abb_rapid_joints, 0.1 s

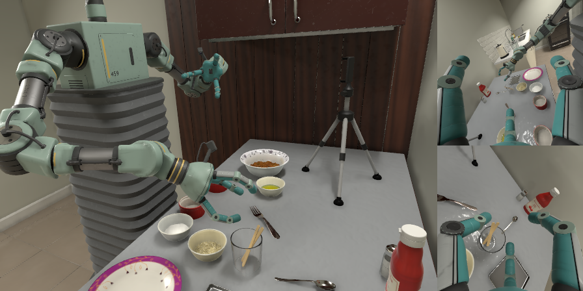R joints 40 47 -57 90 -143 29 -87, 646 -235 201, 76 41 -51, 52 -85 9, 72, tips 0 -45 146, 38 22 147, -38 22 146. L joints 0 53 3 136 -78 55 -147, 356 149 440, 28 -96 -7, -96 -29 5, 142, tips 0 82 147, 71 -41 147, -71 -41 147. Torso joints 496. Camera 882 -775 555, -44 83 -34, 89 45 -6
T_ROB_R: MoveAbsJ [40.3,47.4,-56.7,90.4,-142.9,28.7,-87.1], vmax, fine, tool0;
T_ROB_R: g_MoveTo 72.1;
T_ROB_R: Set_thumb [0.0,-44.7,146.4];
T_ROB_R: Set_index [37.9,21.9,146.6];
T_ROB_R: Set_middle [-38.0,21.6,146.2];
T_ROB_L: MoveAbsJ [0.1,52.6,3.2,135.5,-77.8,54.5,-146.7], vmax, fine, tool0;
T_ROB_L: g_MoveTo 142.1;
T_ROB_L: Set_thumb [0.0,82.0,146.6];
T_ROB_L: Set_index [71.1,-41.1,146.5];
T_ROB_L: Set_middle [-71.1,-41.1,146.5];
Set_torso [496.1];

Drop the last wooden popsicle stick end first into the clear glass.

T_ROB_R: MoveAbsJ [49.0,52.7,-61.5,98.8,-140.7,46.4,-89.1], vmax, fine, tool0;
T_ROB_R: g_MoveTo 75.2;
T_ROB_R: Set_thumb [0.0,-45.6,146.3];
T_ROB_R: Set_index [39.6,22.7,146.5];
T_ROB_R: Set_middle [-39.6,22.5,146.2];
T_ROB_L: MoveAbsJ [0.1,52.6,3.2,135.5,-77.9,54.5,-146.7], vmax, fine, tool0;
